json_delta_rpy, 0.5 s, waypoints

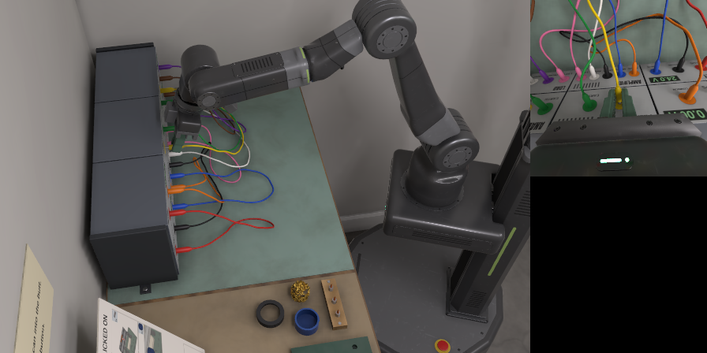R 674 217 147, 31 13 -94, -38 93 0, 10. Base. Camera 263 1071 1130, 15 -63 -77, -97 -22 -1

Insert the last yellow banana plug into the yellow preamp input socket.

{"arm": {"position": {"x": 18.4, "y": 7.4, "z": -0.7}, "rotation": {"roll": 0.0, "pitch": -0.3, "yaw": -0.1}, "grip": 0.00}, "base": {"forward": -0.5, "left": -0.2, "turn_left": 0.0}}
